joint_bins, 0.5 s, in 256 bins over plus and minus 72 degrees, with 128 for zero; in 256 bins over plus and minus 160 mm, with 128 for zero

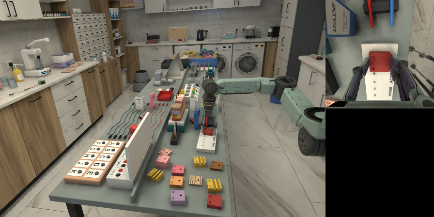R joints 60 104 -85 102 -75 92 108, 716 -59 40, 0 0 -100, -90 -44 0, 49. Torso joints 618. Base. Camera 172 870 631, 63 -67 -39, -75 -66 -6

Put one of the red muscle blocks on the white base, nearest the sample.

129 128 129 128 128 128 128 136 128 128 128 128
